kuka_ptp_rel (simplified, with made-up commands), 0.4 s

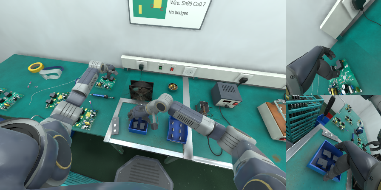R joints 23 45 -88 91 62 -59 -29, 364 81 53, 0 0 -100, 0 100 0, 96, tips 15 -15 122, 21 107 124, 4 103 125, -12 103 122, -28 106 101. L joints 38 52 -53 49 34 -45 -7, 686 370 64, 10 17 -98, -99 9 -8, 50, tips 15 -14 124, 23 -79 125, 6 -79 125, -10 -40 66, -21 -39 59. Torso joints 579. Base. Head 10 54. Camera 106 14 680, 58 10 -81, 17 -98 0

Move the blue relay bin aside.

R: PTP_REL {A1 -0.44, A2 1.31, A3 1.38, A4 1.49, A5 0.62, A6 -1.78, A7 1.33}
R: GRIP(89.5)
R: SET_little({little_x -0.2, little_y -1.2, little_z 1.0})
L: PTP_REL {A1 0.08, A2 -0.06, A3 -0.02, A4 0.19, A5 -0.08, A6 -0.07, A7 0.06}
L: GRIP(49.7)
